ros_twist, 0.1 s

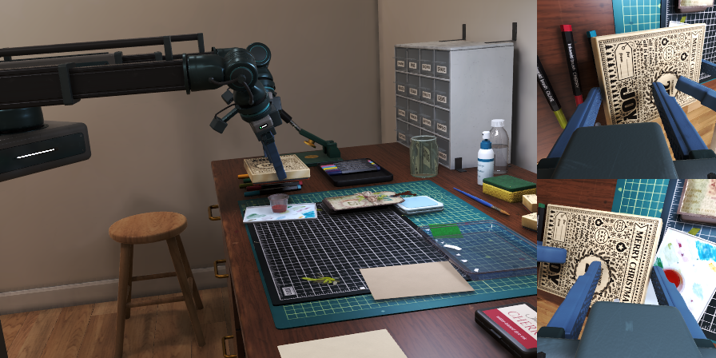R 585 444 94, -5 45 -89, 75 -57 -33, 59. L 506 528 96, 34 -33 -88, 64 -61 47, 60. Camera 1335 -531 381, -60 76 -25, 79 60 -7

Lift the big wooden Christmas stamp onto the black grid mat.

right_twist: {linear: {x: 0.187, y: -0.127, z: 0.000}, angular: {x: -0.01, y: 0.01, z: -0.07}}
right_gripper: {position: 0.055}
left_twist: {linear: {x: 0.191, y: -0.121, z: 0.000}, angular: {x: 0.00, y: 0.00, z: 0.00}}
left_gripper: {position: 0.056}
